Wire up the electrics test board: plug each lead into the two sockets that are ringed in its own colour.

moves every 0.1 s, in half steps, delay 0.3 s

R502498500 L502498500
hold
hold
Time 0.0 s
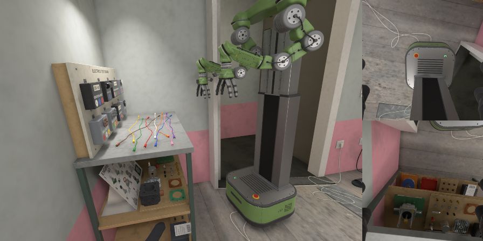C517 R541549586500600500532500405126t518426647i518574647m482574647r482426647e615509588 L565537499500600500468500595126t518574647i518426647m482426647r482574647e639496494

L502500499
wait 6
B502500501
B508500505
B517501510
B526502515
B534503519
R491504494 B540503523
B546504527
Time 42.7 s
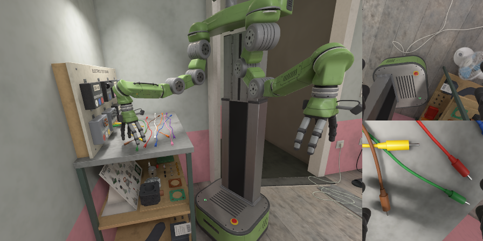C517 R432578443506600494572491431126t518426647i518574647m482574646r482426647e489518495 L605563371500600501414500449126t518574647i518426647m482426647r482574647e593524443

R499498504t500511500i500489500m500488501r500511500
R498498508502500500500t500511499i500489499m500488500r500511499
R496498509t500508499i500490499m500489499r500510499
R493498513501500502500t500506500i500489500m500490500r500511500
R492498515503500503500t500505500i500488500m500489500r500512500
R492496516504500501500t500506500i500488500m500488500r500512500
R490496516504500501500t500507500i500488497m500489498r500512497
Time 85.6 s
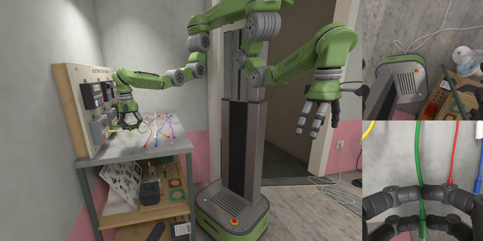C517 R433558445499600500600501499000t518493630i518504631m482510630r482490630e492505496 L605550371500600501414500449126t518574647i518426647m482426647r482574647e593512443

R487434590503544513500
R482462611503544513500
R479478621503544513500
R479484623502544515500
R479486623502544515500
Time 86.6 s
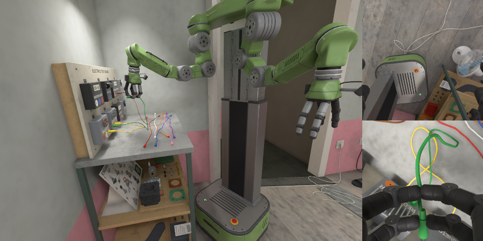C517 R423530500476596514561526425000t518493630i518504631m482510630r482490630e503502517 L605550371500600501414500449126t518574647i518426647m482426647r482574647e593512443

R466494609502542515500
R456506598503540513500
R448518575503530511500
R443524554502520509500
R448522532503510505500
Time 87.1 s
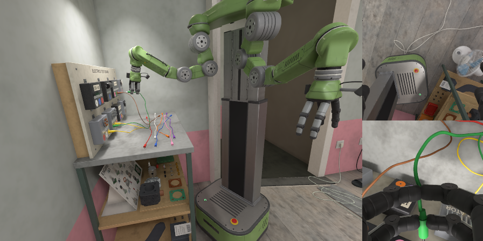C517 R415529530472593525524532408000t518494630i518504631m482510630r482490630e501504524 L605550371500600501414500449126t518574647i518426647m482426647r482574647e593512443

R459516516
R478506507
R496500501500500502500
R502498499
hold
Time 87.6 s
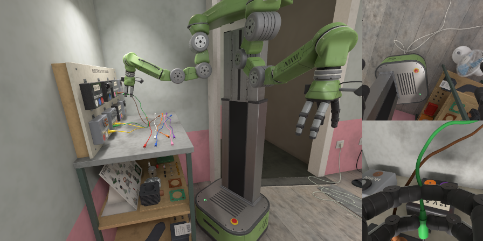C517 R403534538472591529514534407000t518494630i518504631m482510630r482490630e492505526 L604550371500600501414500449126t518574647i518426647m482426647r482574647e593512443

hold
hold
hold
R502500500
hold
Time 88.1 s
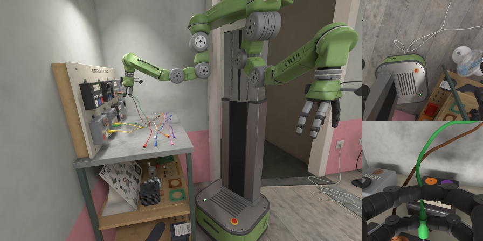C517 R402534538471591529513534407000t518494630i518504631m482510630r482490630e492505526 L605550371500600500414500449126t518574647i518426647m482426647r482574647e593512443

hold
hold
hold
hold
hold
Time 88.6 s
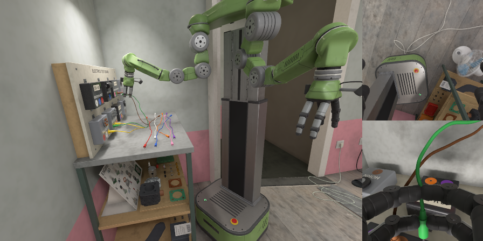C517 R402534538471591529513534407000t518494630i518504631m482510630r482490630e492505525 L605550371500600501414500449126t518574647i518426647m482426647r482574647e593512443

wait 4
R500498500
R489494493
R480490489502498500500r500527479
R481492493
R488494497
R492496500
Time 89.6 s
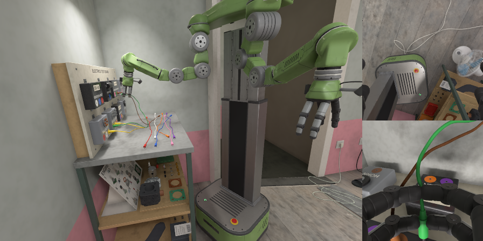C517 R399533536471591529514534407000t518494630i518504631m482510630r482490630e490504525 L605550371500600500414500449126t518574647i518426647m482426647r482574647e593512443

R494496500500500500500
R496498501
R494498499
R494498499
R493496496
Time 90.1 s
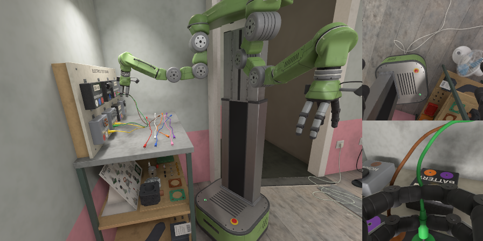C517 R397532536471591530514535407000t518494630i518504630m482510630r482490630e487503524 L605550371500600500414500449126t518574647i518426647m482426647r482574647e593512443

R491492496
R487488493
R485486492m500473479
R482484489
R482484489
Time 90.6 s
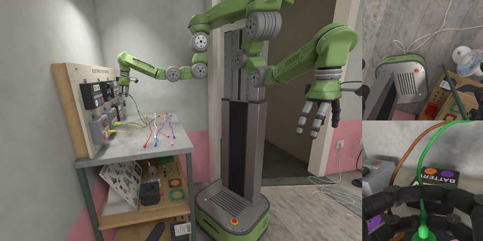C517 R396531536471591530514535407000t518494630i518504630m482510630r482490630e485502524 L605550372500600500414500449126t518574647i518426647m482426647r482574647e593512443

R480486491
R481490493i500473476
R482488491
hold
Rt500517487e483510496
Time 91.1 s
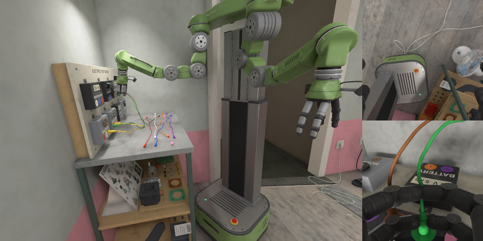C517 R394530535472591530514535407000t518494629i518504630m482511630r482490630e482500523 L605550372500600500414500449126t518574647i518426647m482426647r482574647e593512443

Re484510498 Le500498500
R480490491
hold
hold
hold
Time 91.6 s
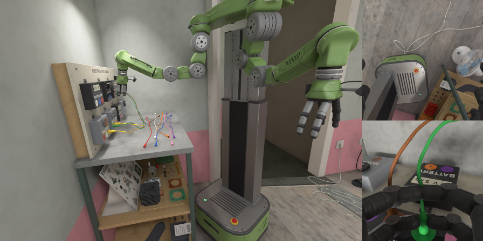C517 R394530535472591530515535408000t518494629i518504630m482511631r482490630e481502523 L605550372499600500414500449126t518574647i518426647m482426647r482574647e593511443

hold
R482490491
hold
hold
hold
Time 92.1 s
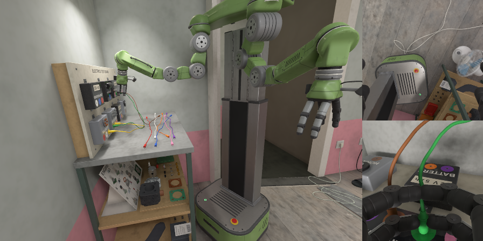C517 R394530535472591530514535407000t519494629i518504630m482511631r482490630e481502523 L605550372499600500414500449126t518574647i518426647m482426647r482574647e593511443

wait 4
R493494496t500515488i500475479m500474480r500525480
R502498499t500505494i500489489m500486489r500514489
R504500499t500491501i500508498m500502498r500498498
R502498499t500486501i500517500m500510500r500490500
Rt500486502i500518502m500511501r500490501
R504496501t500492501r500491501
R515488498t500498501i500504501m500503501r500497501
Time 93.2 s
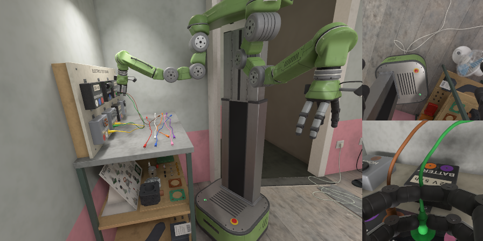C517 R394530535471591530514535407002t519489629i518507628m482511629r482487629e483503523 L604550371500600501414500449126t518574647i518426647m482426647r482574647e593511443

R529478493t500501500
R548470483500494498500i500499500r500501500
R567468474500488494500
R585470466501476490500
R595478458502462486500
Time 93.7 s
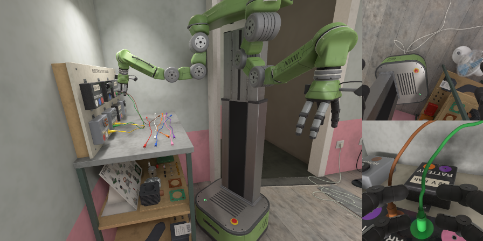C517 R398527533471591529515535407026t519479631i518521631m482521631r482479631e487502523 L604550371500600500414500449126t518574647i518426647m482426647r482574647e593511443

R591498445503454482500e561508495 Le500498500
R580520428503450480500
R569540416501448480500
R562552413501450480500
R560558412501450480500
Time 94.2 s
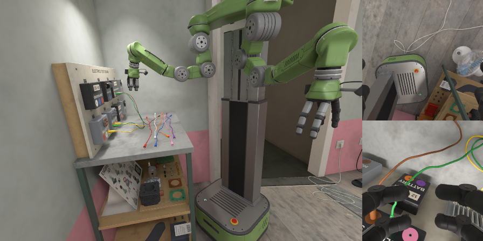C517 R422524518473594521550533420025t519479630i518521631m482521631r482479631e503504522 L605550372500600501414500449126t518574647i518426647m482426647r482574647e593511443

R560558412501450480500
R560558410501450480500
R560558412501450482500
R555570423501450482500
R548582434501452482500
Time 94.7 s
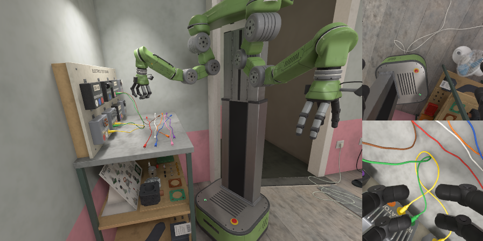C517 R437537496481597513583523449025t519479630i518521631m482521631r482479631e512508519 L605550371500600501414500449126t518574647i518426647m482426647r482574647e593511443

R540594448501452482500
R533598459500454484500e505534495 Le500498500
R529590466500462485500
R526576472501468490500
R520562476500478494500
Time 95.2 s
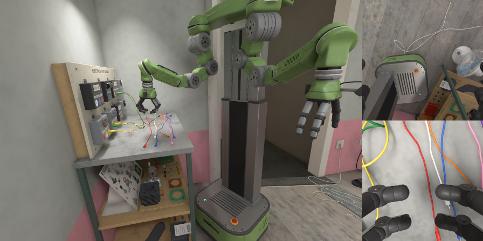C517 R450559478493599510599508493025t519479630i518521631m482521631r482479631e515517516 L605550371500600501414500449126t518574647i518426647m482426647r482574647e593511443

R517548482499486496500
R511524490
R504508499
hold
hold
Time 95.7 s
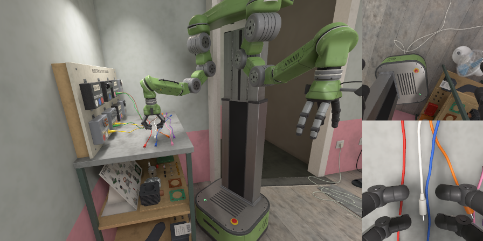C517 R456577470499600510599500515025t519479630i518521631m482521631r482479631e515522515 L605550371500600501414500449126t518574647i518426647m482426647r482574647e593511443

hold
hold
hold
R501496502
hold
hold
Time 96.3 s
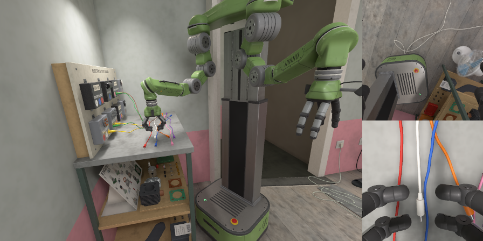C517 R456577470498600509599500515025t519479630i518521631m482521631r482479631e515522515 L605550371500600501414500449126t518574647i518426647m482426647r482574647e593511443

R500500502
hold
R500510502499500496500
R498528501494502490500
R496538501493502488500
R498540501496500491500
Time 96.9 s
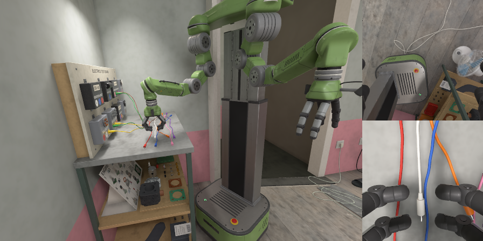C517 R456578470500600509599499515025t519479630i518521631m482521631r482479631e514522515 L605550371500600501414500449126t518574647i518426647m482426647r482574647e593511443

R500534502497500495500
R501526502
R501514502
R501504502
hold
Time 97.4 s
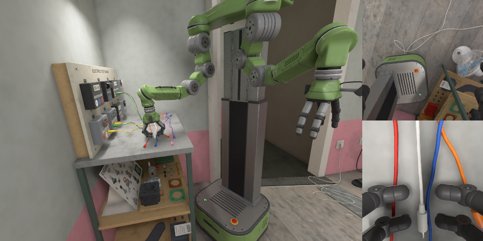C517 R455588470507600505599492514025t519479630i518521631m482521631r482479631e512524514 L605550371500600501414500449126t518574647i518426647m482426647r482574647e593511443

hold
hold
Rt500502500i500497500m500497499r500503500
R502500500t500504500i500495500m500495499r500505500
Ri500495500m500495500
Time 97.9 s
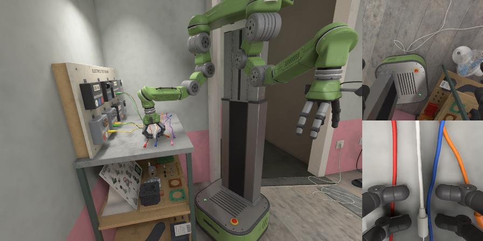C517 R455588470507600505599493514025t519480630i518521631m482521631r482480630e512525514 L605550371500600501414500449126t518574647i518426647m482426647r482574647e593511443

Rt500503500i500495500m500495500r500505500
Rt500503500i500495500m500495500r500505500
R502502500t500503500i500495500m500495500r500505500
Rt500503500i500495500m500495500r500505500
Rt500504500i500495500m500495500r500502500
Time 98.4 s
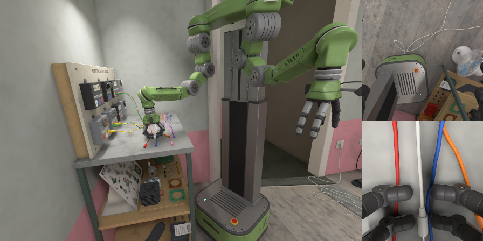C517 R455588470507600505599493514013t519485630i518513631m482513630r482486630e512525514 L605550371500600501414500449126t518574647i518426647m482426647r482574647e593511443

R501502502t500504500i500495500m500495500r500499500
Rt500504501i500495500m500500499
Rt500504501i500495500
Rt500504500i500494500m500501500
Rt500505499i500498499
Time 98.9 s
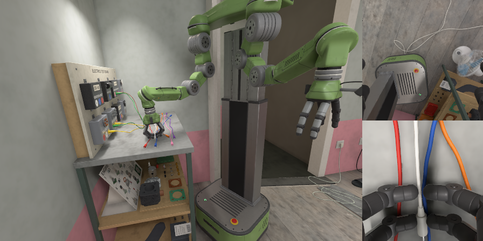C517 R456588470507600505599493514001t519490631i518507631m482511631r482486631e512525514 L605550371500600501414500449126t518574647i518426647m482426647r482574647e593511443

Rt500504497i500493496m500495498r500505498
Rt500511492i500482487m500483490r500516491
Rt500517486i500473477m500475481r500525482
Rt500518485i500470474m500473478r500526480
Rt499518486r500526482
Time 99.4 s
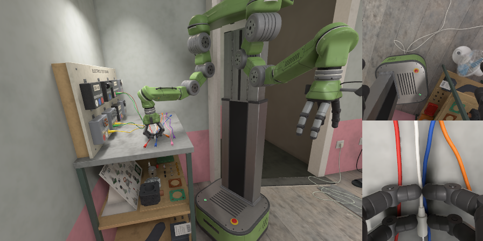C517 R456588470507600505599492514000t519493630i518507632m482511630r482488629e512525514 L605550371500600501414500449126t518574647i518426647m482426647r482574647e593511443

hold
Rm500474480
Ri500471475
Rr500526481
R500496502
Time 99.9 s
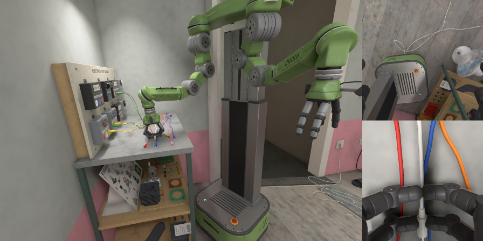C517 R456588470507600505599492514000t518493630i518506631m482509629r482489629e512525514 L605550371500600501414500449126t518574647i518426647m482426647r482574647e593511443

R500488502
R500478502
R501466502
R501458502
R500454500
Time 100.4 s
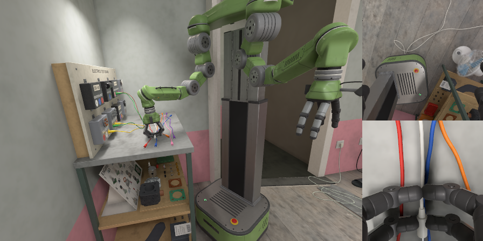C517 R455586470507600505599492514000t518493630i518506631m482509629r482489629e512524514 L604550371500600501414500449126t518574647i518426647m482426647r482574647e593511443

R500470502
hold
hold
hold
hold
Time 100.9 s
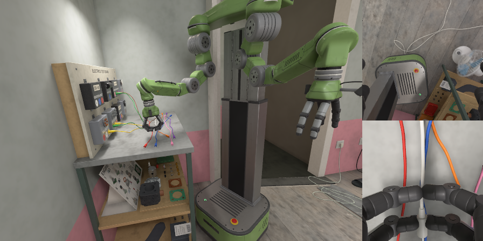C517 R455578470507600505599492514000t518493630i518506631m482509629r482489629e512521514 L605550371500600501414500449126t518574647i518426647m482426647r482574647e593511443

R489484495500514506500
R472466487501532511500
R460454479500542515500
R455450476500548516500
R451448473500550516500
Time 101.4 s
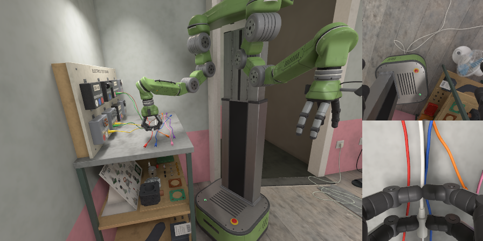C517 R452574469503600505600496503000t518493630i518506631m482509629r482489629e510519513 L605550371500600501414500449126t518574647i518426647m482426647r482574647e593511443

R449446473497552518500
R449446473499552518500
R451448473499552518500
R452452471499552518500
R454468472499552518500
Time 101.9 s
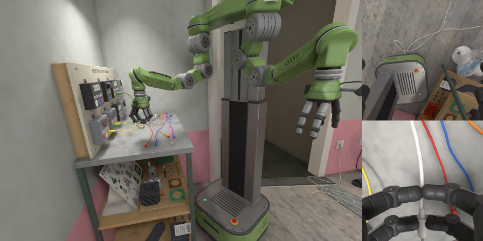C517 R438561461490599506590511457000t518493630i518506631m482509629r482489629e503512506 L605550371500600501414500449126t518574647i518426647m482426647r482574647e593511443

R459502475499552518500
R466536479499552518500
R472560480499552518500
R474572481499550518500
R473570483498546516500
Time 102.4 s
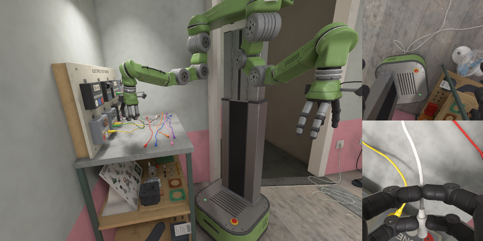C517 R425559453478596516550525417000t518493630i518506631m482509629r482489629e495506496 L605550371500600501414500449126t518574647i518426647m482426647r482574647e593511444

R475560485498538514500
R472548489499524510500
R473534493499512506500
R484516498
R495504503
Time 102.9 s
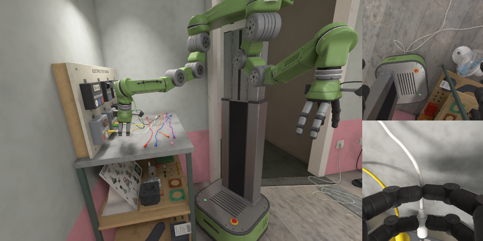C517 R417575449474593524516529406000t518493630i518506631m482509629r482489629e489507488 L605550371500600501414500449126t518574647i518426647m482426647r482574647e593511444

hold
hold
hold
R493496496
R484492492500502502500
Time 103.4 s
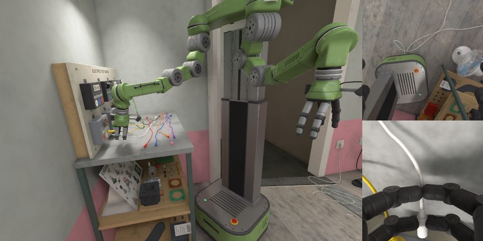C517 R415576448473593524515528405000t518493630i518506631m482509629r482489629e487506487 L605550371500600501414500449126t518574647i518426647m482426647r482574647e593511444

R483492494
R488494499
R490496499
R494496500
R494496500
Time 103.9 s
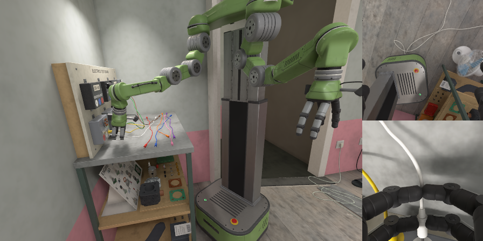C517 R412575447473593524514529405000t518493630i518506631m482509629r482489629e484503485 L605550371500600501414500449126t518574647i518426647m482426647r482574647e593511444

R494498500
R494498500
R494496500
R492492500
R488488497
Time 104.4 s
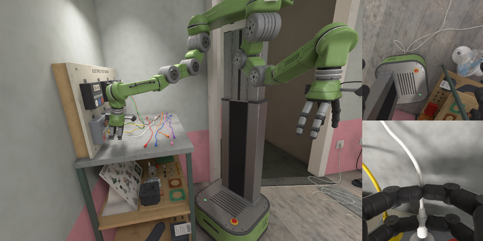C517 R410575446473593524514529405000t518493630i518506631m482509629r482488629e482502483 L605550371500600501414500449126t518574647i518426647m482426647r482574647e593511444

R484484496
R483482496498498501500
R479480495
R479484495499500504500
R475484494
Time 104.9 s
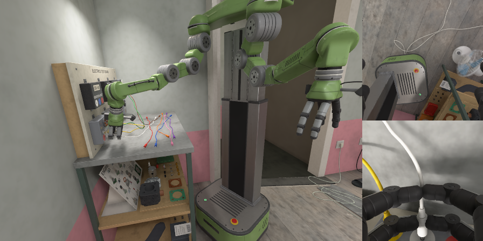C517 R409574446473593524515529405000t518493630i518506631m482509629r482488629e481500483 L605550371500600501414500449126t518574647i518426647m482426647r482574647e593511443

R475484494
Rm500474479
hold
R483488496498500501500
hold
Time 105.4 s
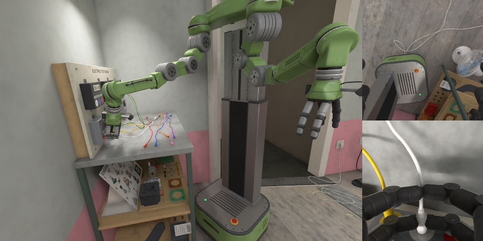C517 R407573445473593524515529405000t518493630i518506631m482509630r482488630e479498481 L605550371500600501414500449126t518574647i518426647m482426647r482574647e593511443

hold
R492494498
R502500500t501511491i500480483m500482486r500520486
Rt500497498i500498495m500498496r500505496
R501500502t500487501i500512499m500510500r500493500
